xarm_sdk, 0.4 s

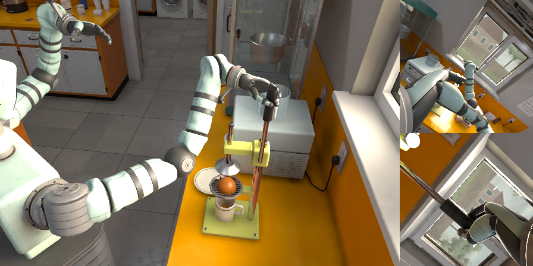R 538 -448 1518, -46 -88 -13, 88 -47 -1, 2, tips 14 32 102, 18 50 104, 5 43 104. L 336 55 1619, -46 -88 -13, -88 44 16, 81, tips 13 10 103, 18 -89 104, 3 -89 105. Camera -108 -762 1962, 59 52 -62, 66 -75 0
right.set_servo_cartesian([538.2, -448.3, 1518.0, -174.8, 82.7, 67.4])
right.set_gripper_position(21)
right.move_thumb(14.0, 31.7, 102.4)
right.move_index(17.6, 49.5, 103.5)
right.move_middle(4.9, 43.1, 103.8)
left.set_servo_cartesian([336.2, 55.2, 1619.5, 128.1, -78.2, -65.3])
left.set_gripper_position(850)
left.move_thumb(12.7, 10.3, 103.3)
left.move_index(17.8, -89.0, 104.3)
left.move_middle(3.4, -89.5, 105.3)

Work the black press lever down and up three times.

right.set_servo_cartesian([558.9, -405.8, 1523.0, -172.4, 81.9, 70.1])
right.set_gripper_position(651)
right.move_thumb(12.7, -3.2, 103.0)
right.move_index(17.6, 81.3, 104.9)
right.move_middle(4.1, 77.8, 104.3)
left.set_servo_cartesian([334.7, 53.7, 1619.9, 128.5, -78.3, -65.7])
